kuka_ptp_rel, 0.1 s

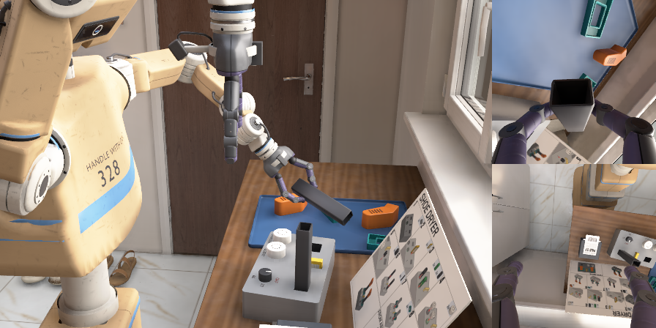R joints 164 3 -144 79 -85 77 40, 342 -224 1364, 0 0 -100, 0 100 0, 126, tips 0 -74 146, 0 74 147. L joints 94 67 -121 110 -23 -30 -34, 493 389 991, 68 -5 -73, 65 51 57, 33, tips 0 24 145, 0 -26 146. Torso joints 604. Base. Camera 395 -984 1626, -4 93 -38, 100 4 -1

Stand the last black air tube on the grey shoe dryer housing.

L: PTP_REL {A1 1.75, A2 -0.01, A3 0.03, A4 1.58, A5 -1.53, A6 -0.15, A7 -6.69}
L: GRIP(18.4)
